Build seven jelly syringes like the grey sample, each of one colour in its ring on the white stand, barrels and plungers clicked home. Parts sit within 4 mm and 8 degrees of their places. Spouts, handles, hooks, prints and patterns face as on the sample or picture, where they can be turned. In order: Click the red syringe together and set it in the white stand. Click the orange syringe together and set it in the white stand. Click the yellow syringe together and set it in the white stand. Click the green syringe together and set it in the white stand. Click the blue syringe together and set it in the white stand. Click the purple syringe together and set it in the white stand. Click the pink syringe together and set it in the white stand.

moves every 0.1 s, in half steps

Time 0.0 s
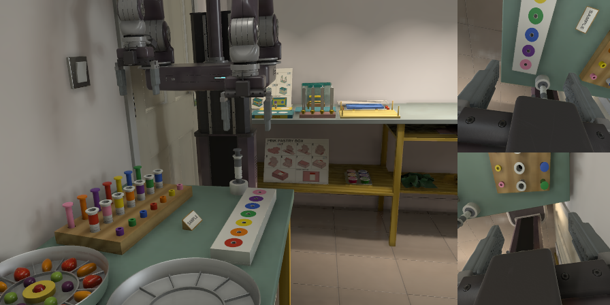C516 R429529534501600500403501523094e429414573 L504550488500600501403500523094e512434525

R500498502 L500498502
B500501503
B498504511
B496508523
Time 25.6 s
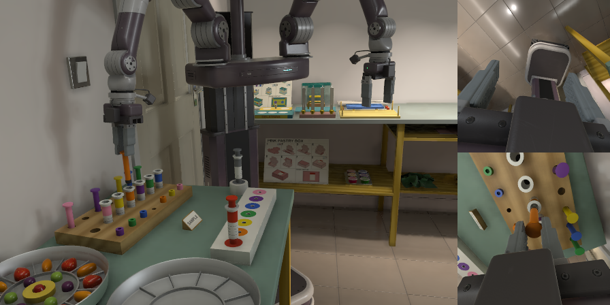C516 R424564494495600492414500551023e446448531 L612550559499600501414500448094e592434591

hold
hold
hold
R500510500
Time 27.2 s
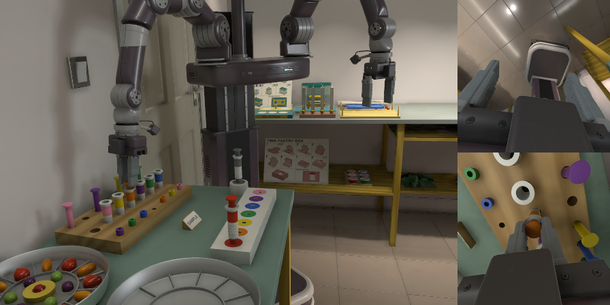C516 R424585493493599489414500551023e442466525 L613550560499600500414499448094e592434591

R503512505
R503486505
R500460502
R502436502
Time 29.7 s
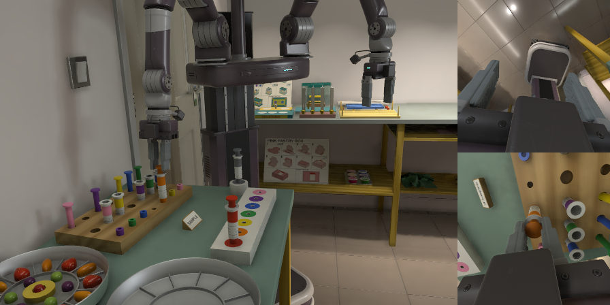C516 R445576499495599488407500536023e455454526 L612550560499600500414500448094e592434591

hold
hold
R503508503
R501486504
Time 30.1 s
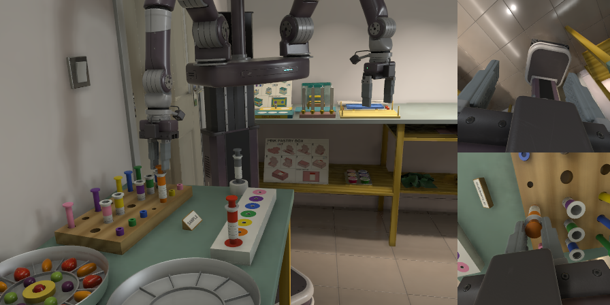C516 R446576499495599488407500537023e455454526 L612550560499600500414500448094e592434591

R500462502
R502442500
R518448488500494500500
R539464471500486500500
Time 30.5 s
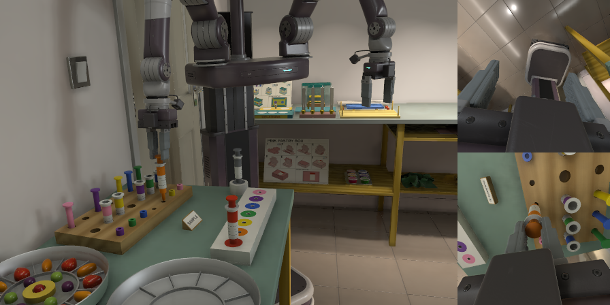C516 R447568498497599489406500535023e457446529 L612550559499600501414500448094e592434591

R556480449500480500500
R569488432500476500500
R576492428500474500500
R578494428498474500500
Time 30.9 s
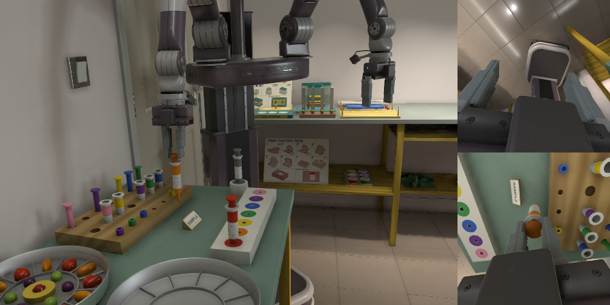C516 R461565485498599490402500519023e467447524 L612550559499600501414500448094e592434591

R577494430498478500500
R576494428498478498500
R576496428500480498500
R576498428500480500500
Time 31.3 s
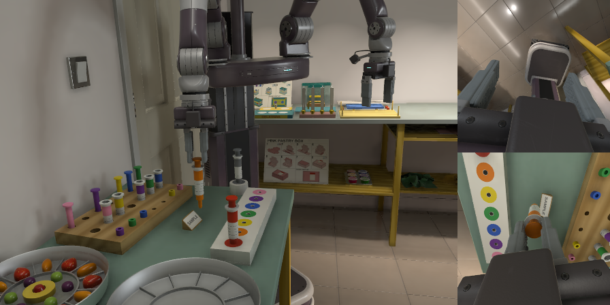C516 R477564470499599490400500504023e477452519 L612550559499600501414500448094e592434591

R576500428498482500500
R576502428498484498500
R570502436498486498500
R559504444498488500500
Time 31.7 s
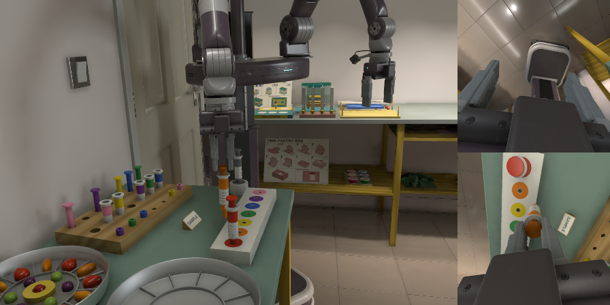C516 R492565456501599490400500492023e486462514 L612550559499600501414500448094e592434591

R542506460498490500500
R525508476
R512504491
R504500499
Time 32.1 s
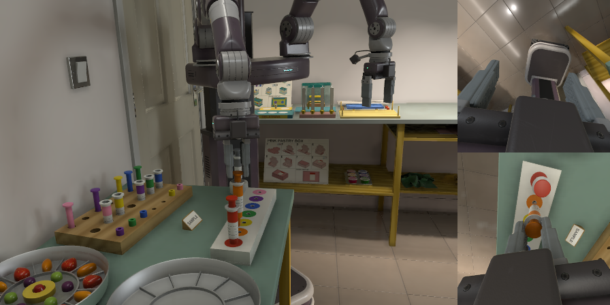C516 R499567450501599490401499487023e490469512 L612550559499600501414500448094e592434591

hold
hold
hold
R498510502
R498522502
